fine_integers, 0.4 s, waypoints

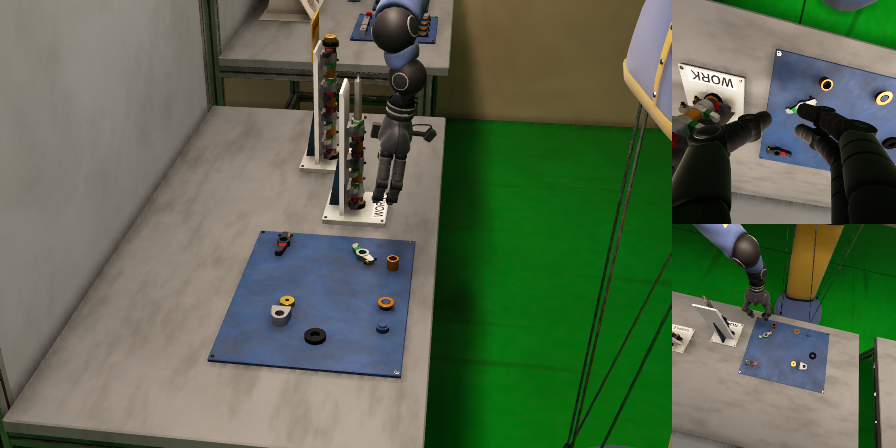R 585 -311 149, 16 -3 -99, -3 100 -4, 31, tips 0 -28 175, 15 26 177, -15 26 177. Base. Camera 667 1321 1022, 1 -86 -51, -100 -1 0
58516,-31105,14883,-457,29827,-548,3129,0,-2761,17547,1517,2617,17727,-1517,2620,17741,0,0,0

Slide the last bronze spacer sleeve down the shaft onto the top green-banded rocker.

56031,-22549,6556,-1224,31398,-13,3515,0,-2919,17684,1517,2757,17854,-1517,2795,17846,-1,-4,-6
